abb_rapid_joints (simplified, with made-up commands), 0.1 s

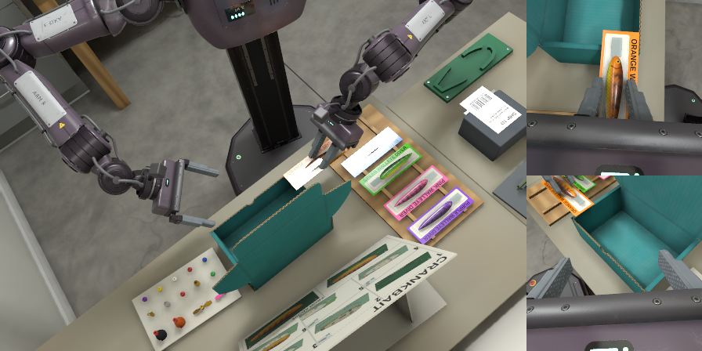R joints 38 93 -51 117 -36 30 -124, 449 -250 167, 29 73 -61, 93 -37 0, 110. L joints 44 41 -50 117 -72 -20 -111, 434 10 115, 19 -57 -80, -96 -28 -3, 29. Torso joints 761. Base. Camera 924 -131 1067, -47 1 -88, 34 92 -17
T_ROB_R: MoveAbsJ [38.1,92.7,-51.3,116.6,-36.0,30.1,-123.9], v10, fine, tool0;
T_ROB_R: g_MoveTo 110.0;
T_ROB_L: MoveAbsJ [44.2,40.5,-49.9,117.2,-72.1,-19.9,-111.0], v10, fine, tool0;
T_ROB_L: g_MoveTo 29.2;
Set_torso [760.8];
Set_base [0.0,0.0,0.0];

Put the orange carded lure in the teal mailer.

T_ROB_R: MoveAbsJ [38.0,92.7,-51.4,116.6,-35.8,30.1,-124.0], v10, fine, tool0;
T_ROB_L: MoveAbsJ [51.1,33.2,-56.3,109.7,-70.3,-21.3,-109.6], v300, fine, tool0;
T_ROB_L: g_MoveTo 25.3;
Set_base [0.0,-0.1,0.0];
